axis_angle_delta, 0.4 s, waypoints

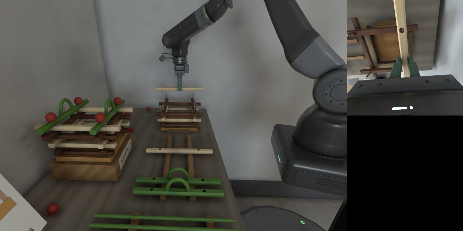R 600 -237 166, 0 0 -100, 29 -96 -1, 17. Base. Camera 331 597 397, 31 -86 -40, -94 -34 -1

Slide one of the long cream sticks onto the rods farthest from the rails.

position: 0.0 -0.2 -0.6; rotation: -0.75 -0.66 0.00 0.4; gripper: 0.9
base: 0.0 0.0 0.0
